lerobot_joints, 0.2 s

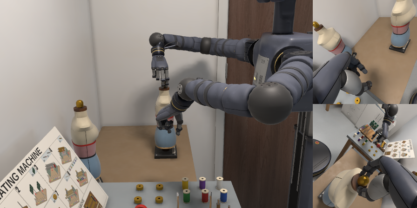R joints 89 59 -80 94 123 -82 -62, 492 -237 355, 0 0 -100, -14 99 0, 29, tips 15 25 124, 24 69 125, 6 68 126, -10 40 66, -21 39 59. L joints 84 59 -93 122 75 -46 37, 460 121 262, -15 -21 -97, -82 57 0, 10, tips 14 -29 124, 15 -65 126, 6 -44 74, -10 -40 66, -21 -39 60. Torso joints 717. Base. Camera 488 1152 680, 3 -96 -29, -100 -2 -3
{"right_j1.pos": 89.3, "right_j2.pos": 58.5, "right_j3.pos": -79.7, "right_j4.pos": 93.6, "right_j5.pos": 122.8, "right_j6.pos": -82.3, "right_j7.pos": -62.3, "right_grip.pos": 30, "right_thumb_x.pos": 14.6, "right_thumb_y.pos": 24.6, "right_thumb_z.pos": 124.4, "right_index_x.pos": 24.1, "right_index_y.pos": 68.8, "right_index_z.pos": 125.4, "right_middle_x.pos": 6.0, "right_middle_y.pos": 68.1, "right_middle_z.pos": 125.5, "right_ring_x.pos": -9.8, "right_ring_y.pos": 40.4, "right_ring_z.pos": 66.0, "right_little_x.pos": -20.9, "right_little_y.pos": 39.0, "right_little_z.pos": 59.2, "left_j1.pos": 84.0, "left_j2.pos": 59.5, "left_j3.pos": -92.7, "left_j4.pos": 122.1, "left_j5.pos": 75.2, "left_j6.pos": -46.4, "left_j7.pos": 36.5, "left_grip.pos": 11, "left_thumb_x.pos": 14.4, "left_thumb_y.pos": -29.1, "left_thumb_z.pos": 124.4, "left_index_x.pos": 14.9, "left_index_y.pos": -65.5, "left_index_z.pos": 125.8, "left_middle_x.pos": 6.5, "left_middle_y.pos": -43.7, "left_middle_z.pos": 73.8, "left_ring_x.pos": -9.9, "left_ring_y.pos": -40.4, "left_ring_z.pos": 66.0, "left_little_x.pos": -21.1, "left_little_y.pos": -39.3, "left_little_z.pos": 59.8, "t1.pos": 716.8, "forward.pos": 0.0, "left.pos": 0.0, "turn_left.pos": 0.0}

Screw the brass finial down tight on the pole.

{"right_j1.pos": 88.8, "right_j2.pos": 52.4, "right_j3.pos": -79.2, "right_j4.pos": 86.3, "right_j5.pos": 125.3, "right_j6.pos": -94.3, "right_j7.pos": -79.4, "right_grip.pos": 23, "right_thumb_x.pos": 14.5, "right_thumb_y.pos": 27.5, "right_thumb_z.pos": 124.4, "right_index_x.pos": 24.1, "right_index_y.pos": 66.0, "right_index_z.pos": 125.3, "right_middle_x.pos": 6.0, "right_middle_y.pos": 65.3, "right_middle_z.pos": 125.4, "right_ring_x.pos": -9.8, "right_ring_y.pos": 40.4, "right_ring_z.pos": 65.7, "right_little_x.pos": -21.5, "right_little_y.pos": 39.1, "right_little_z.pos": 58.8, "left_j1.pos": 83.8, "left_j2.pos": 59.5, "left_j3.pos": -92.8, "left_j4.pos": 122.1, "left_j5.pos": 74.9, "left_j6.pos": -46.2, "left_j7.pos": 36.7, "left_grip.pos": 11, "left_thumb_x.pos": 14.5, "left_thumb_y.pos": -29.4, "left_thumb_z.pos": 124.4, "left_index_x.pos": 14.7, "left_index_y.pos": -65.2, "left_index_z.pos": 125.7, "left_middle_x.pos": 6.3, "left_middle_y.pos": -44.0, "left_middle_z.pos": 73.7, "left_ring_x.pos": -9.9, "left_ring_y.pos": -40.5, "left_ring_z.pos": 65.8, "left_little_x.pos": -21.7, "left_little_y.pos": -39.1, "left_little_z.pos": 59.1, "t1.pos": 719.0, "forward.pos": 0.0, "left.pos": 0.0, "turn_left.pos": 0.0}
